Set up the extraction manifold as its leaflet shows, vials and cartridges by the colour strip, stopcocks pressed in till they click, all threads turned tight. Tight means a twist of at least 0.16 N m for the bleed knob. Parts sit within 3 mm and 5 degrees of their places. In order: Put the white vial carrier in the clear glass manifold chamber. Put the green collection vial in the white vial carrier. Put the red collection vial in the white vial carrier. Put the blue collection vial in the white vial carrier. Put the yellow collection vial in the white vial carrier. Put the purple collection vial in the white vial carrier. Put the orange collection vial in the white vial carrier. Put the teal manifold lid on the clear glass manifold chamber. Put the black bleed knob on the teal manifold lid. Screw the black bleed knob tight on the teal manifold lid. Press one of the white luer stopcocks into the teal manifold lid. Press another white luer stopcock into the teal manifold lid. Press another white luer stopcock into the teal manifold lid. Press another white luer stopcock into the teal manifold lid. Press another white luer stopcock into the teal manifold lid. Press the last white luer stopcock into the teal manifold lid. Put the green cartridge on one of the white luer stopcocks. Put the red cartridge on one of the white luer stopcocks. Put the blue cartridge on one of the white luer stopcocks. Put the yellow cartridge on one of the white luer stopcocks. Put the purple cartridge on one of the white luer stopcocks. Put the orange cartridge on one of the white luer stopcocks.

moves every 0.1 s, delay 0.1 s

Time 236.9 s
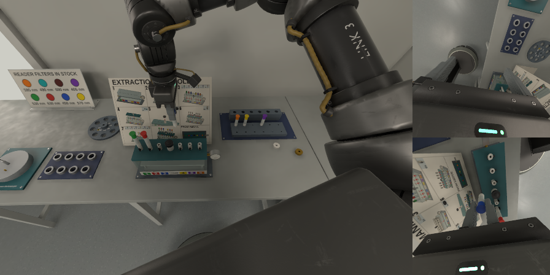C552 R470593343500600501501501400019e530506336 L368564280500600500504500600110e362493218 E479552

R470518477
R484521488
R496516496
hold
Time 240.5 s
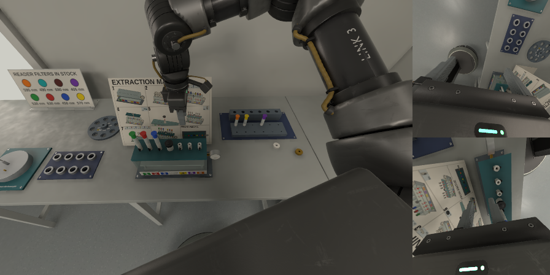C552 R480600347501600501501501400033e538510341 L368564279500600500504500600110e362493218 E479552

R548517527500500500500e542511511
R548517528e541511508
R548517528e540511506
R548517528500500500500e538511504
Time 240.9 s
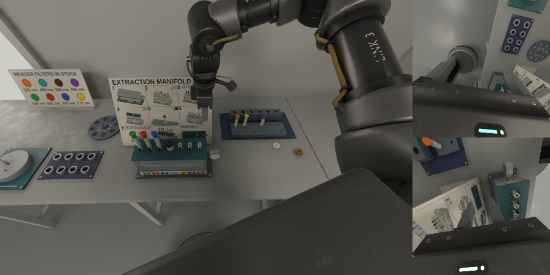C552 R501607359500600501501501400033e555513345 L368564280500600500504500600110e362493218 E479552

R547516528
R547516528
R547516528
R548517528e535522502
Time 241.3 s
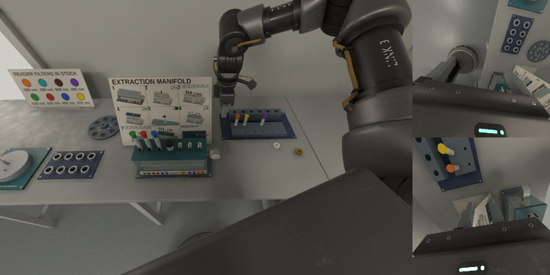C552 R518613369500600500502500400033e570518346 L368564280500600500504500600110e362493218 E479552

R548517528500500500500e532519500
R548518528e528518499
R545522527e524524500
R541525524
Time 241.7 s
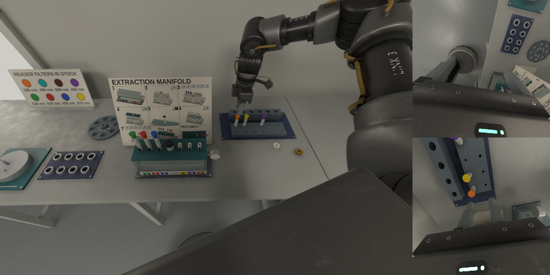C552 R539621381500600500502500400033e582525346 L368564280500600500504500600110e362493218 E479552

R529526516
R515522509
R505514503e502513502
hold
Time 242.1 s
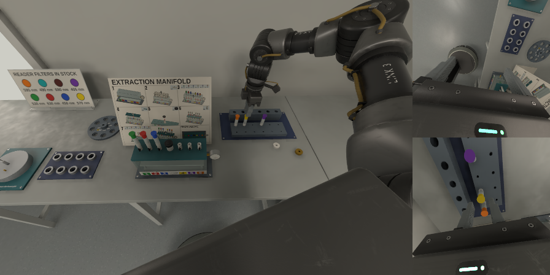C552 R549630386500600500502500400033e588534346 L368564279500600500504500600110e362493218 E479552

R499500500500500500500
hold
hold
R500508500
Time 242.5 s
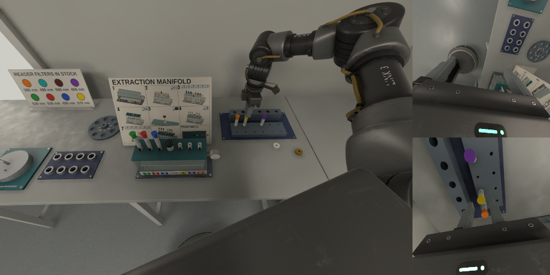C552 R549631387500600500502500400033e588536347 L368564280500600500504500600110e362493218 E479552

R500517499
R500523499
R500522500
R500515500
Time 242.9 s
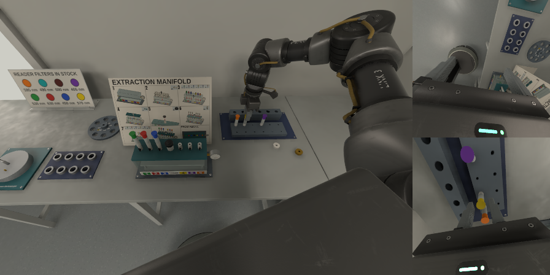C552 R549637387500600500502500400033e588539348 L368564280500600500504500600110e362493218 E479552

hold
hold
R500499500500500500484
hold
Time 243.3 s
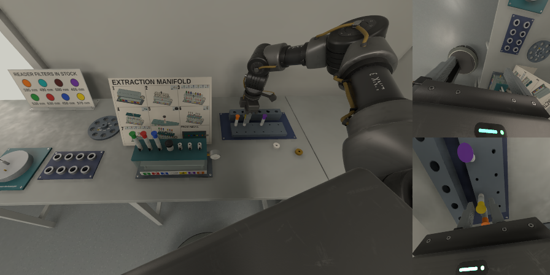C552 R549640387500600500502500400033e587542348 L368564280500600500504500600110e362493218 E479552

hold
R500500500500500500496
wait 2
R500499500
R500493500
R500482500
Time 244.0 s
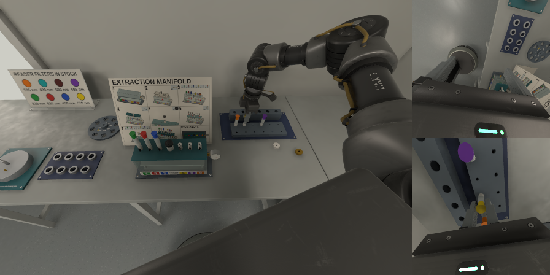C552 R549640387500600500502500400019e587542348 L368564280500600500504500600110e362493218 E479552

R500465499
R499451498e503470494
R491446492e501466493
R481449486
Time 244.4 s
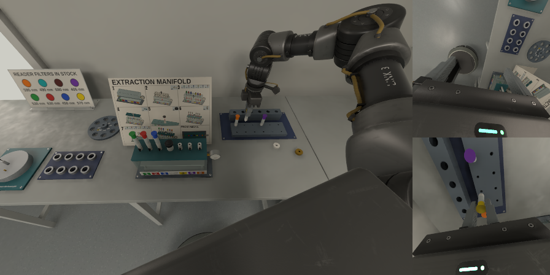C552 R549628386500600500502500400019e589535346 L368564279500600500504500600110e362493218 E479552

R468461477
R459473470
R454483466e476482501
R452485464e471478500
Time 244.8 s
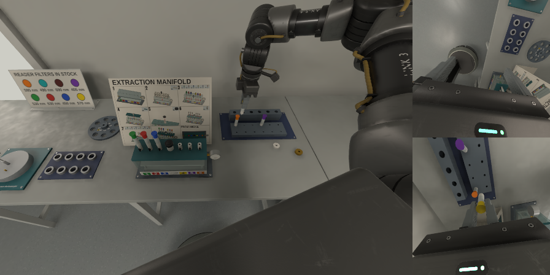C552 R538612379500600500502500400019e586525345 L368564280500600500504500600110e362493218 E479552

R453487464e469480500
R453487464e468485501
R452487464
R452487465
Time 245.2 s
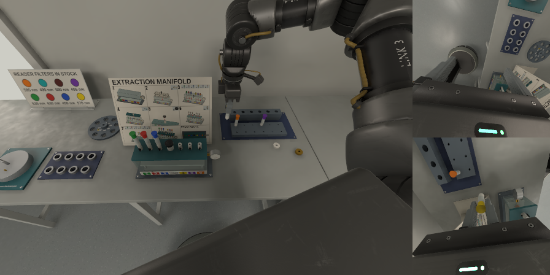C552 R519606365500600500502500400019e574517345 L368564280500600500504500600110e362493218 E479552

R452487465
R452487464e458487495
R452487464e455479489
R452487464e454479486
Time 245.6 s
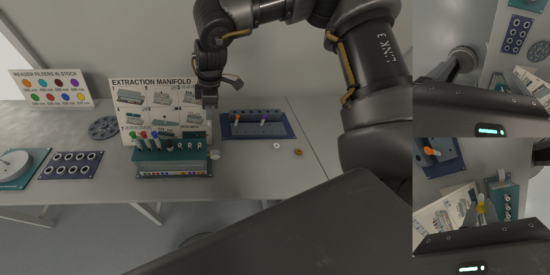C552 R500601351500600500502500400019e558513345 L368564279500600500504500600110e362493218 E479552

R453489464e454486487
R455494466e456494489
R466503475
R479511485
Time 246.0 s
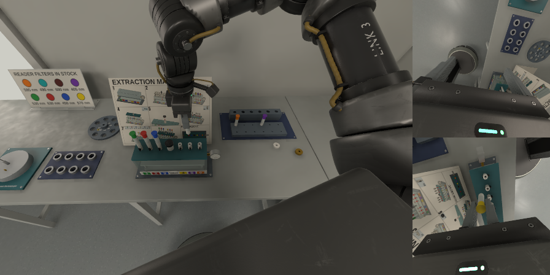C552 R482597337500600500502500400019e540507340 L368564280500600500504500600110e362493218 E479552

R492511494
R498505498
hold
hold
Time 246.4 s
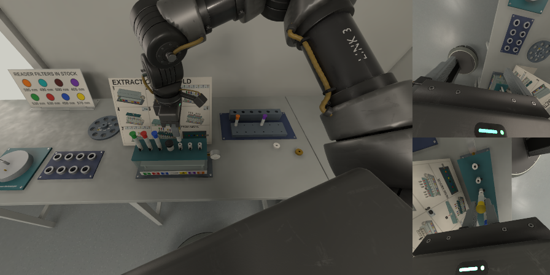C552 R476601333500600500502500400019e534509339 L368564280500600500504500600110e362493218 E479552

hold
R499505501
R499511501
R499514501
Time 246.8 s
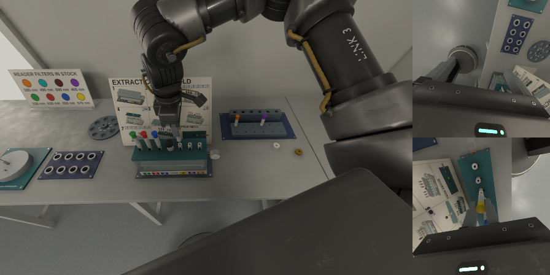C552 R476601333500600500502500400019e534510340 L368564280500600500504500600110e362493218 E479552

R500513500
R500512500
R500510499
R500507500
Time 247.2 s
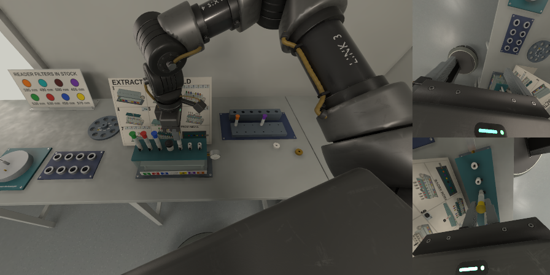C552 R476606333500600500502500400019e532513341 L368564280500600500504500600110e362493218 E479552

R500503500
hold
hold
R500503500500500500511
hold
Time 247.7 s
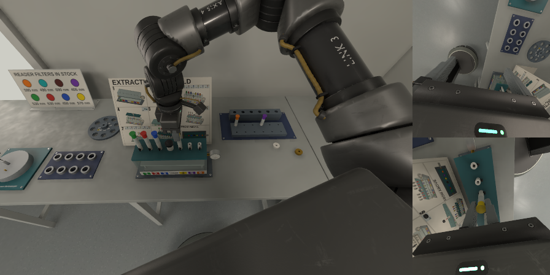C552 R475607333500600500502500400019e532514342 L368564280500600500504500600110e362493218 E479552

hold
hold
R500498500
R501494500
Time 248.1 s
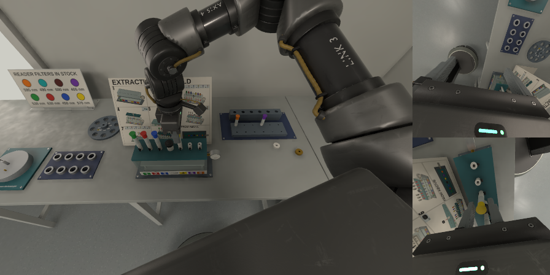C552 R476608333500600500502500400030e532515341 L368564279500600500504500600110e362493218 E479552

R501487500
R500478500
R502471501500500500503
R515471508e519479494
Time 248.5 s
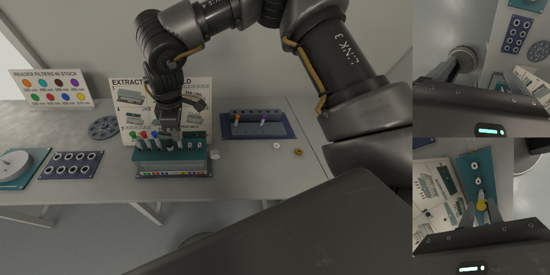C552 R476603333500600500502500400030e533512340 L368564280500600500504500600110e362493218 E479552

R530478516e532483499
R542493524e541495506
R548507528e545505510
R550516529e545512511
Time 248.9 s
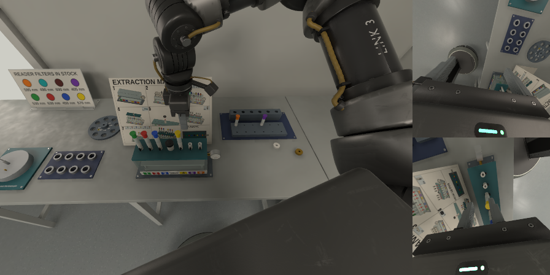C552 R485595339500600500502500400033e545506340 L368564280500600500504500600110e363493219 E479552

R550518528e545511508
R550517528
R549516527
R550516528
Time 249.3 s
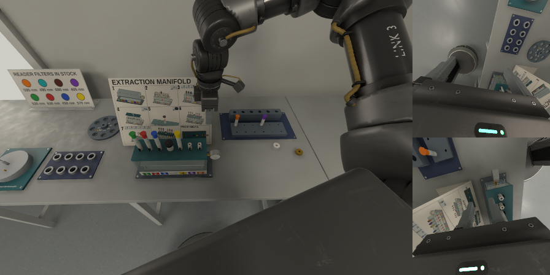C552 R505601349500600500502500400033e563510343 L368564279500600500504500600110e362493218 E479552

R550517528
R549517528
R549517528e535512496
R549517528
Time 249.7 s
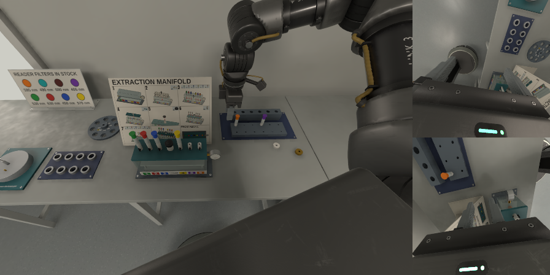C552 R524608360499600500502500400033e579516344 L368564280500600500504500600110e362493218 E479552

R549516527
R549517527
R550517528
R549517528e525521496
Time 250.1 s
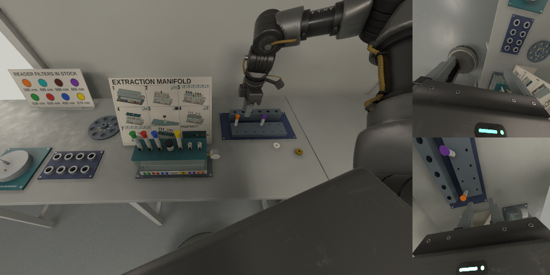C552 R544614371500600500502500400033e592522342 L368564280500600500504500600110e362493218 E479552

R549517528e522520496
R546521526
R542525524e513523499
R530526517e508522501
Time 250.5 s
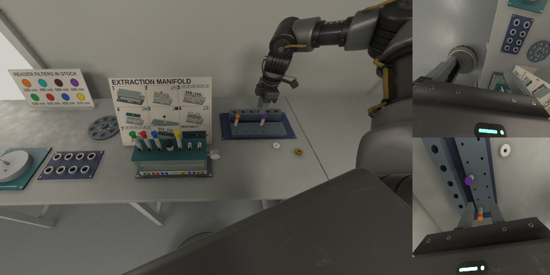C552 R563622382499600500502500400033e601529340 L368564280500600500504500600110e362493218 E479552

R517523510e504519502
R505514504e500509502
hold
hold
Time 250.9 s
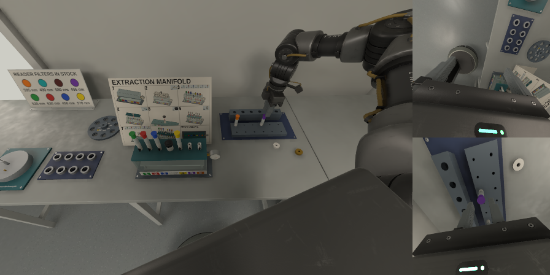C552 R571631387500600500502500400033e603537340 L368564279500600500504500600110e362493218 E479552

hold
hold
R500509500e501509501
R500518500e499517503
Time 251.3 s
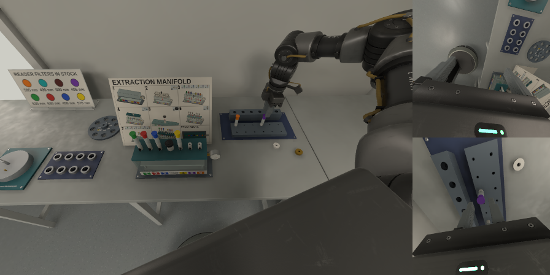C552 R571631387500600500502500400033e603537341 L368564280500600500504500600110e362493218 E479552

R500524499e499519503
R500522500
R500515500
hold
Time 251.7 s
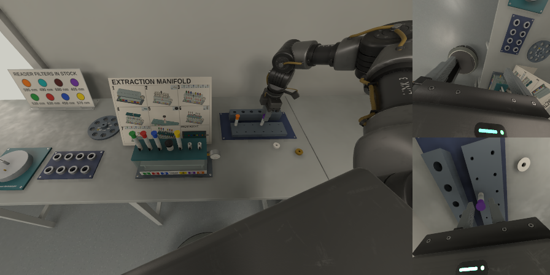C552 R571638387500600500502500400033e603542341 L368564279500600500504500600110e362493218 E479552

hold
R500499500500500500484
hold
hold
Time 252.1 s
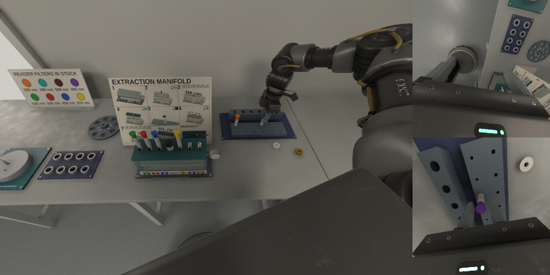C552 R571640387500600500502500400033e603543342 L368564280500600500504500600110e362493218 E479552

hold
R500499499500500500496
R500492499
R500482500
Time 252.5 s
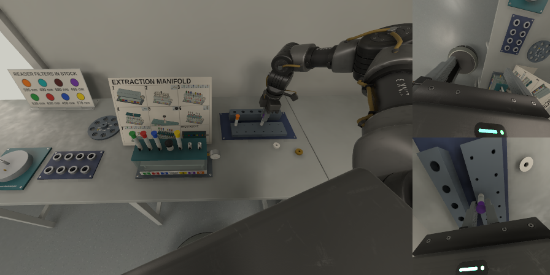C552 R571640387500600500502500400019e603543342 L368564280500600500504500600110e362493218 E479552

R500465500
R498452498
R490446494
R480450487e495468496
